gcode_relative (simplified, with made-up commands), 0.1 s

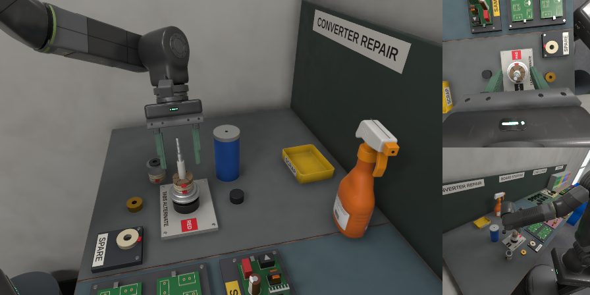R 517 -107 1072, -27 -34 -90, -79 62 0, 60. Base. Camera 212 -501 1434, 61 56 -56, 66 -75 -4

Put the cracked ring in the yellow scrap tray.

G91 G1 X-1.0 Y0.1 Z-9.6
